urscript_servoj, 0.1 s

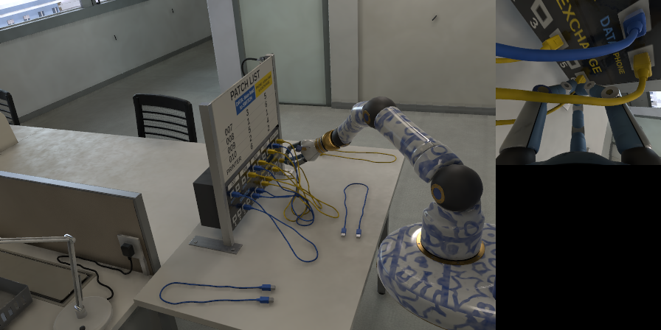R joints 48 71 -4 61 -84 -43 118, 666 -457 94, 88 -2 -47, 22 -87 44, 1, tips 0 -10 146, 2 1 141, -11 6 145. Torso joints 563. Base. Camera 69 1019 938, 41 -78 -47, -91 -41 -12
servoj([0.8321, 1.2333, -0.0657, 1.0681, -1.4651, -0.7563, 2.0555])
rq_move(254)
set_thumb([0.000, -0.010, 0.146])
set_index([0.002, 0.001, 0.141])
set_middle([-0.011, 0.006, 0.145])
set_torso([0.563])
set_base([0.000, 0.000, 0.0000])

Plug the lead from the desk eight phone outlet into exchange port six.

servoj([0.8335, 1.2360, -0.0613, 1.0690, -1.4578, -0.7597, 2.0443])
rq_move(231)
set_thumb([0.000, -0.018, 0.146])
set_index([0.016, 0.009, 0.146])
set_middle([-0.016, 0.010, 0.146])
set_base([0.000, 0.000, 0.0008])
